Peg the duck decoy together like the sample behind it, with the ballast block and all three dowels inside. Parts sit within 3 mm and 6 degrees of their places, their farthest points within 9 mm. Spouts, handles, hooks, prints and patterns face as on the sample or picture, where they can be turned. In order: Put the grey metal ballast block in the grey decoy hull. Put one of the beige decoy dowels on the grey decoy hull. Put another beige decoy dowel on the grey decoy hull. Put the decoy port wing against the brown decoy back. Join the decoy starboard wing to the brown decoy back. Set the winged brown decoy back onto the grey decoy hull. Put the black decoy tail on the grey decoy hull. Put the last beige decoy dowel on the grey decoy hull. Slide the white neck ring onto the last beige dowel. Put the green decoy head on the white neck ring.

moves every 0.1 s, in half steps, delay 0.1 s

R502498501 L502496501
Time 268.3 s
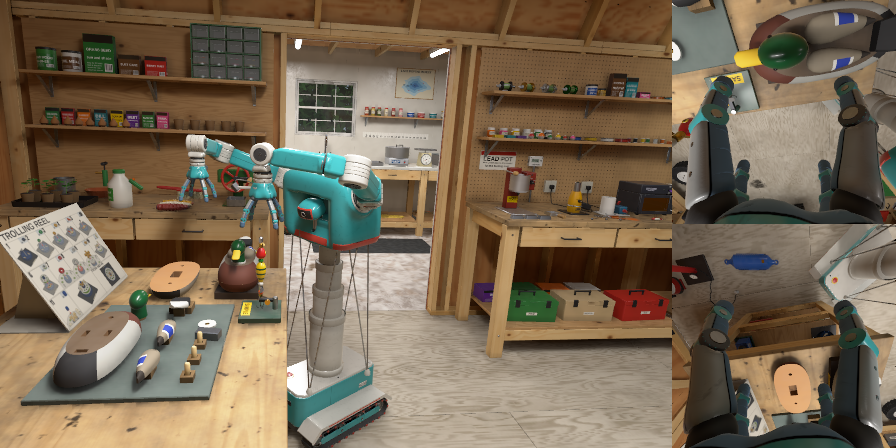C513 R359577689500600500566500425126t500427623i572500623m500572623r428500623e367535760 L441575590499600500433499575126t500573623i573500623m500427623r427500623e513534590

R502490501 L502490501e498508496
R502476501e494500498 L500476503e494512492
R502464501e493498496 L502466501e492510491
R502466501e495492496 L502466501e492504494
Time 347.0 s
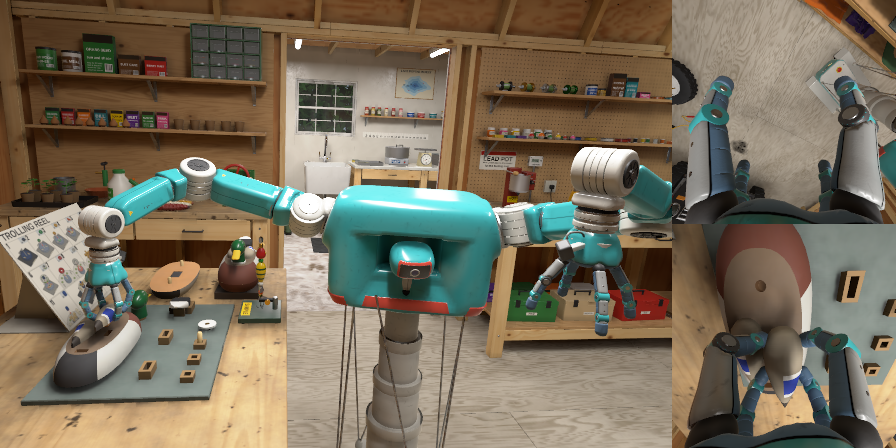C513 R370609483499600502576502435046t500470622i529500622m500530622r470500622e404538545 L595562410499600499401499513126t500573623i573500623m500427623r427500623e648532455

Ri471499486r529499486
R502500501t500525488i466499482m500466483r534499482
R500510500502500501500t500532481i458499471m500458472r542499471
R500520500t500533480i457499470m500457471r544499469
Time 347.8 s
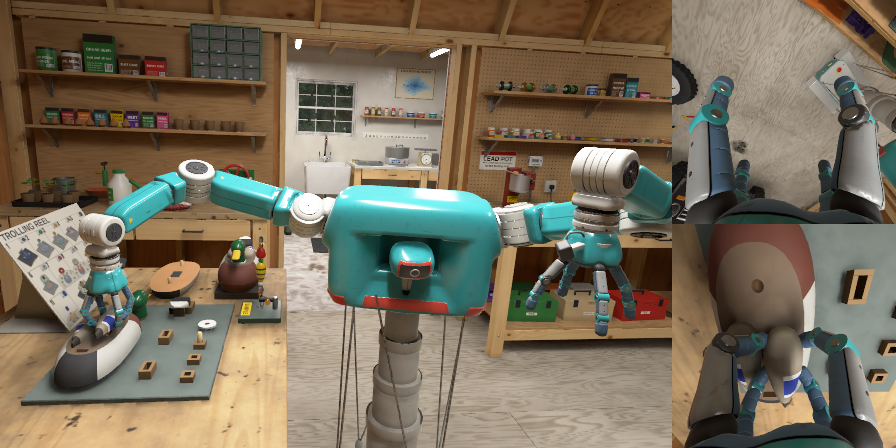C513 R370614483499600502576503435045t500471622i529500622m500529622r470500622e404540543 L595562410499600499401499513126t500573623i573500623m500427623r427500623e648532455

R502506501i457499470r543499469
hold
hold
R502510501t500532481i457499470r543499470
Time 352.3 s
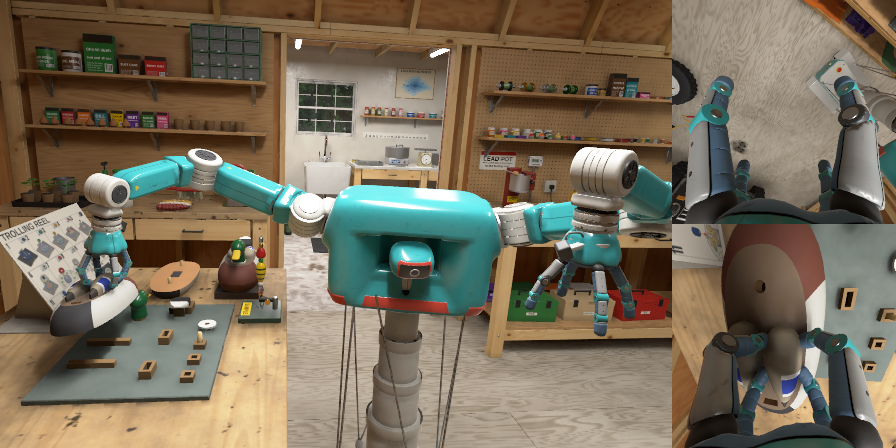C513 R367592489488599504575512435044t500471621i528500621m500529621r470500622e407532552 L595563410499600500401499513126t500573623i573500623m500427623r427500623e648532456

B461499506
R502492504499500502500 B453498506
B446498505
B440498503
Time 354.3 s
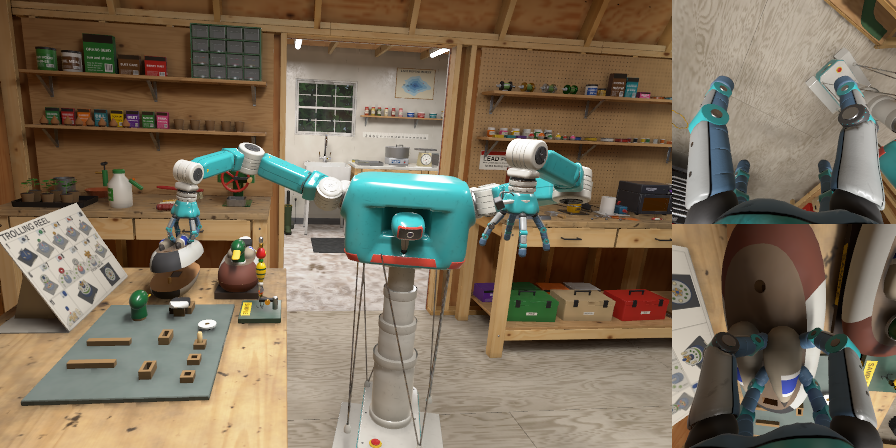C513 R379592585488599504574512434044t500471621i528500621m500529621r470500622e420532647 L606563503499600499401499514126t500573623i573500623m500427623r427500623e660532548

hold
hold
R490502515500500503500 B500500500
R479510532502498507500
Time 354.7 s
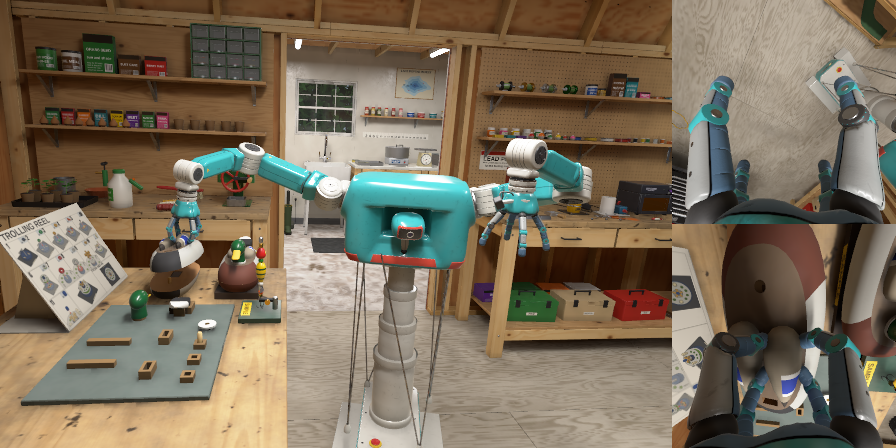C513 R379592585487599504574512434044t500471621i528500621m500529621r470500622e420532647 L606563503499600499401499515126t500573623i573500623m500427623r427500623e660532548

R471526544503498513500
R471538544501498514500
R479538532502498510500
R490530518502498507500
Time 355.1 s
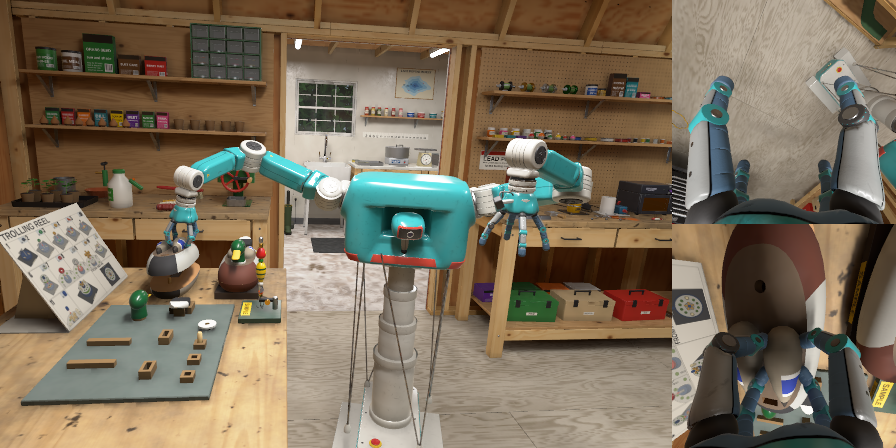C513 R373598593481598505574518435044t500471621i528500621m500529621r470500622e421530650 L606562503499600499401499515126t500573623i573500623m500427623r427500623e660532548

R498518506
R500504503500500503500
hold
hold
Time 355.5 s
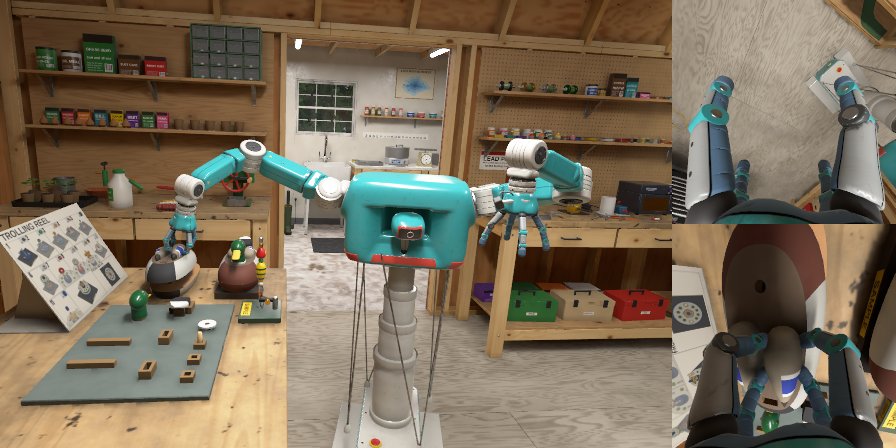C513 R371604595478597506574521436044t500471621i528500621m500529621r470500622e421530650 L606562503499600499401499515126t500573623i573500623m500427623r427500623e660532548

hold
hold
R502494501
hold
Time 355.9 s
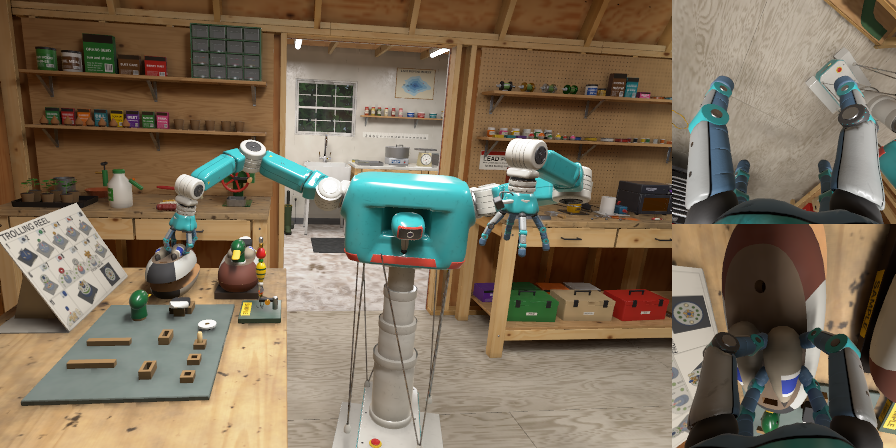C513 R372604595478597506574521436044t500471621i528500621m500529621r470500622e421530650 L606562503499600499401499515126t500573623i573500623m500427623r427500623e660532548

hold
R502496523502500504500i458501470r543501469
R502500541502500507500i458501470r543501469
R502504551502502507500i458501470r543501469
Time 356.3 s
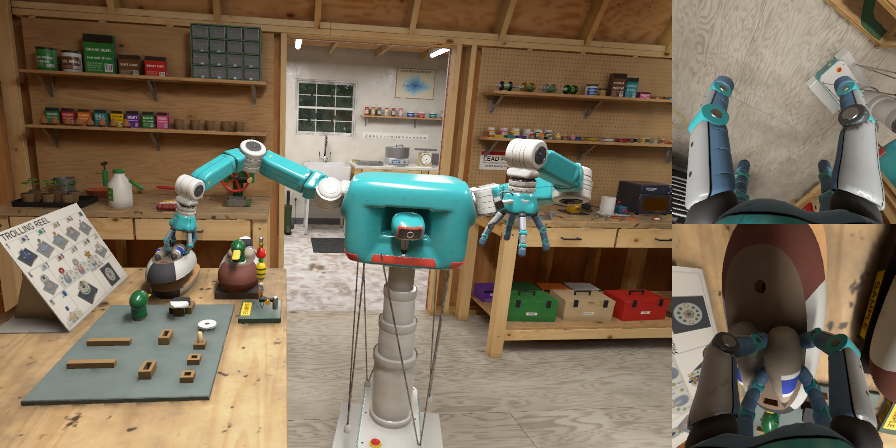C513 R371604598476597507574522437044t500471621i528500621m500529621r470500622e423528652 L606563503499600499401499515126t500573623i573500623m500427623r427500623e660532548

R501508545501502506500i458501470r543501469
R500514528i458501470r543501469
R501516511i458501470r543501469
R502518504i458501470r543501469
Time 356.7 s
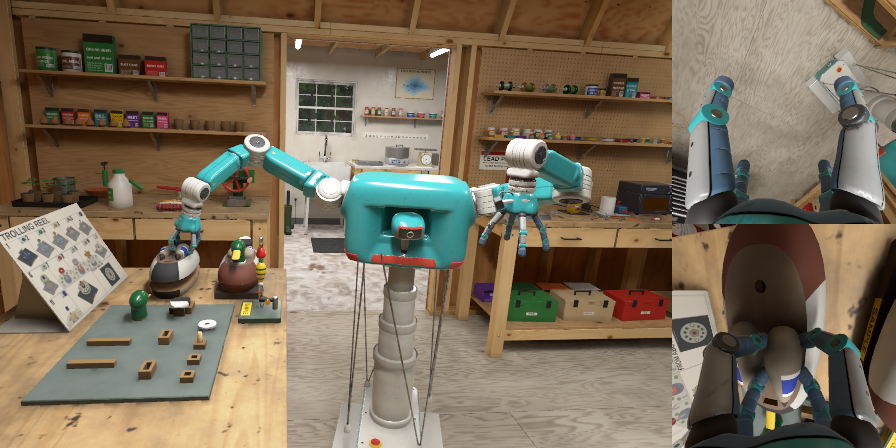C513 R371607605474596507573525436044t500471621i528500621m500529621r470500622e424525654 L606562503499600499401499515126t500573623i573500623m500427623r427500623e660532548

R502514501i458501470r543501469
R502506501i458501469r544501469
Ri458501470r544501469
Ri458501469r544501469
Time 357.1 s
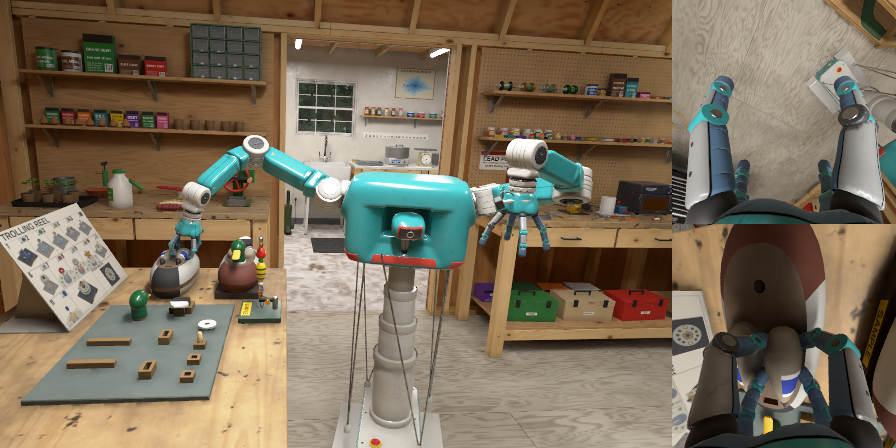C513 R371610605473596507573525436044t500471621i528500621m500529621r470500622e424526654 L606562503499600499401499515126t500573623i573500623m500427623r427500623e660532548

Ri458501469r544501468
Ri458501469r544501468
R499500504498500490500i458502469r544502468
R496504505494500482500i458502469r544502468
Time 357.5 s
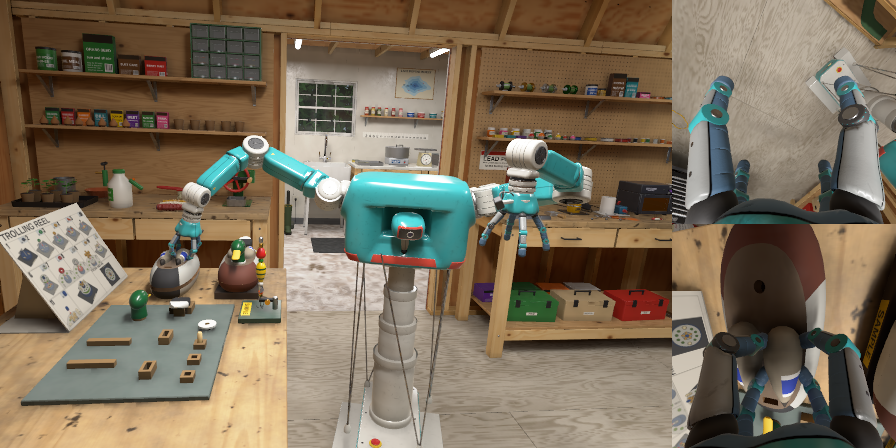C513 R371611605473596507573525436044t500471621i528500621m500529621r470500622e424526654 L606563503499600499401499515126t500573623i573500623m500427623r427500623e660532548

R495508506494500476500i458502469r544502468
R495510506493500474500i458502469r544502468
R495510506493500474500i458502470r544502469
R496506502494500479500i458502469r544502468
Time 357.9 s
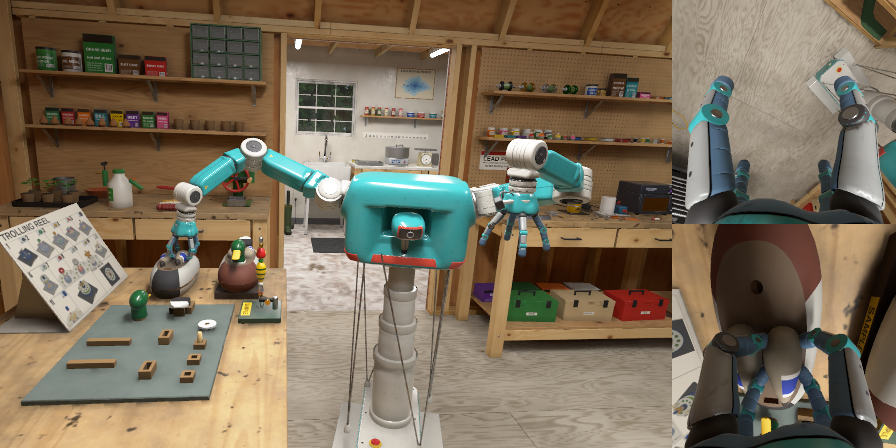C513 R370613605491600502576508435044t500471621i528500621m500529621r470500622e421530651 L606563503499600499401499515126t500573623i573500623m500427623r427500623e660532548

R497504503497500487500i458502469r544502468
Ri458502470r544502469
Ri458502470r544502469
Ri458502470r544502469
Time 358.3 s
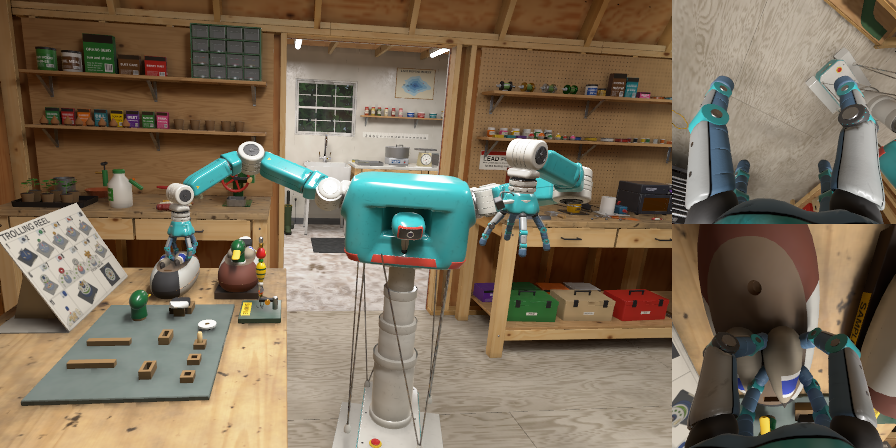C513 R370613605499600500576501435044t500471621i528500621m500529621r470500622e421532650 L606563503499600499401499515126t500573623i573500623m500427623r427500623e660532548

R502504504i458502470r544502469
R502510504i458502470r544502469
R502518504i458502470r544502469
R500526503i458502470r544502469
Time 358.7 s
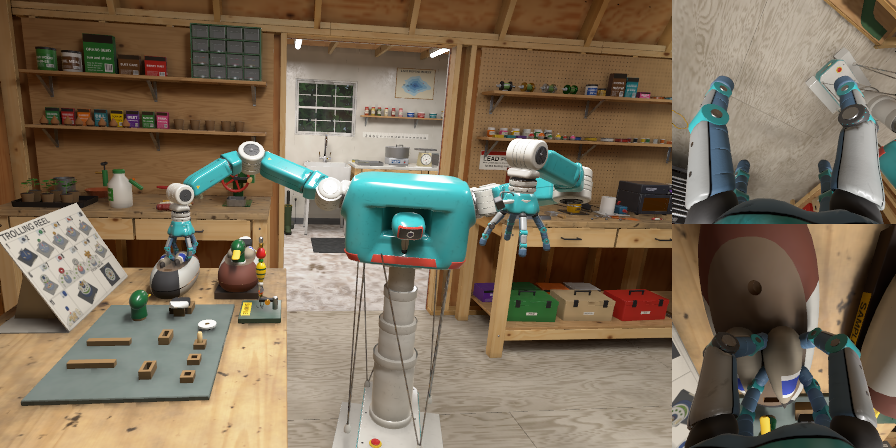C513 R370613605498600500576501435044t500471621i528500621m500529621r470500622e421532650 L606562503499600499401499515126t500573623i573500623m500427623r427500623e660532548

R500528503i458502470r544502469
R502530504i458502469r543502469
R502532504t500532481i458500470m500458471r543500470
R502532504
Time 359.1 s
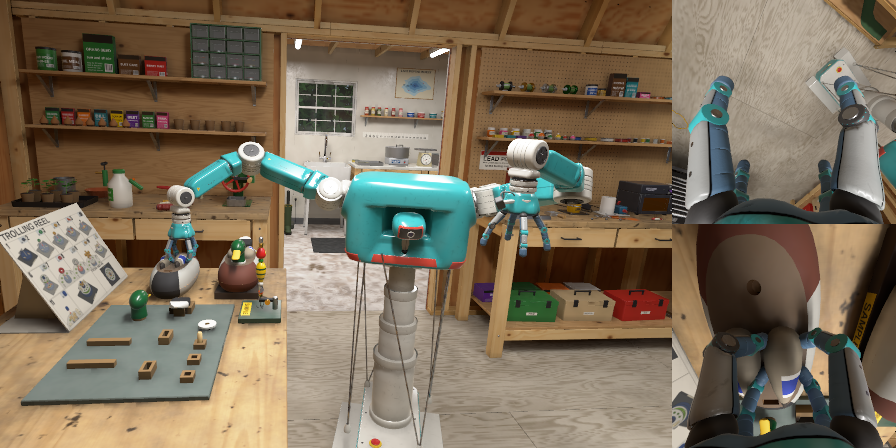C513 R370615605497600499576501435044t500471621i528500621m500529621r470500622e420532649 L607563503499600499401499515126t500573623i573500623m500427623r427500623e660532548

R502532504
hold
hold
R502536504
R502540504
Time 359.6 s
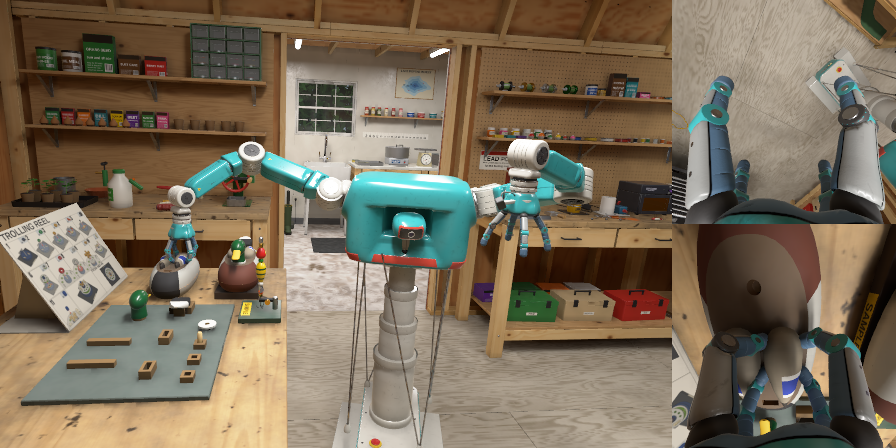C513 R370615605496600499576502435044t500472621i528500621m500529621r470500622e420532649 L607563503499600499401499515126t500573623i573500623m500427623r427500623e660532548

hold
R500540503
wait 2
R502520504501500493500t500517493i475500489m500475489r525500489
R502500504t500500501i499500500m500499500r501500500
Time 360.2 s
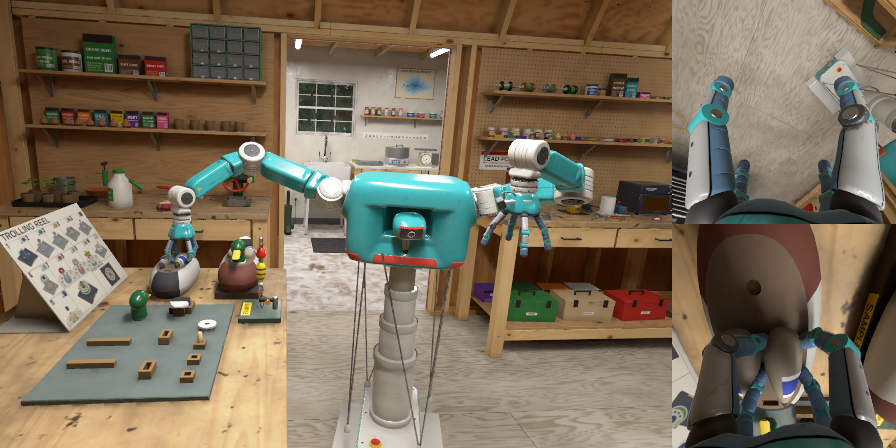C513 R370615605496600499576502435044t500472621i528500621m500529621r470500622e420533649 L607563503499600499401499515126t500573623i573500623m500427623r427500623e660532548

R502496504t500499500i501500500m500501500r499500500
Rt500498500i502500500m500502500r498500500
Rt500497500i502500500m500502500r498500500
Rt500497500i503500500m500502500r498500500
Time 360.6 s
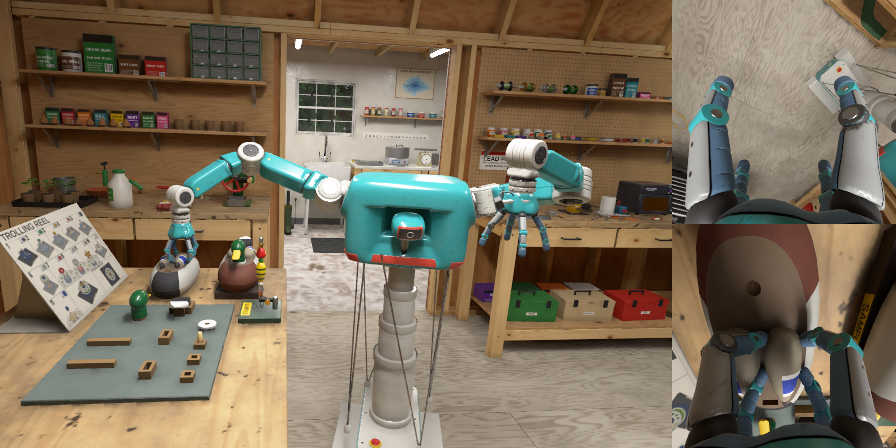C513 R370615606499600500576501435050t500469622i531500622m500532622r467500622e420532650 L606562503499600499401499515126t500573623i573500623m500427623r427500623e660532548

Ri502500500
Rt500499500
hold
Rt500501500r499500500
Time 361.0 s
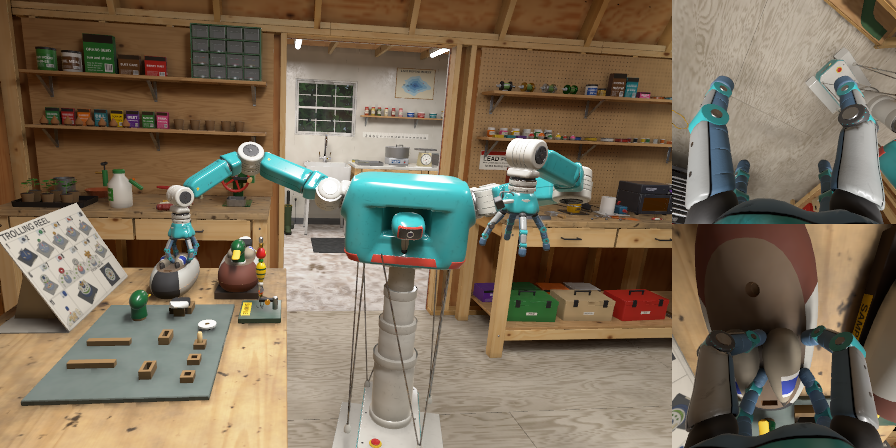C513 R370615606499600500576500435054t500466622i533500622m500534622r466500622e420532650 L606562503499600499401499515126t500573623i573500623m500427623r427500623e660532548

hold
hold
hold
hold
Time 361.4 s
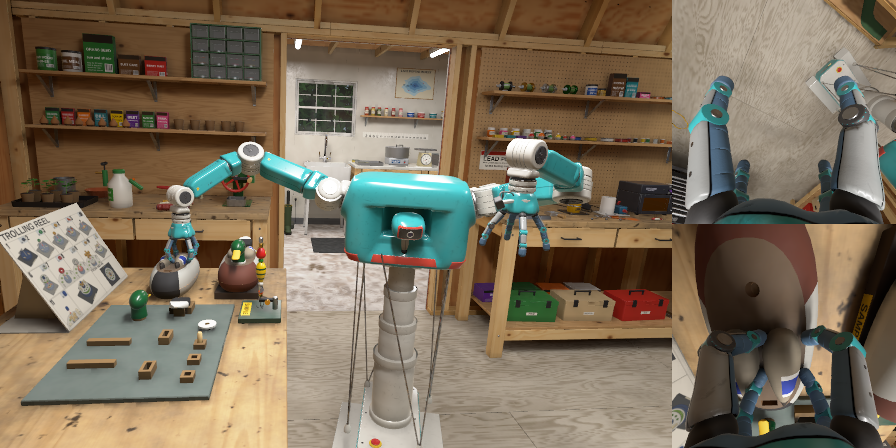C513 R370615606499600500576500435053t500467622i533500622m500534622r466500622e420532650 L606562503499600499401499515126t500573623i573500623m500427623r427500623e660532548

R498500499
hold
R500500500r498500500
hold
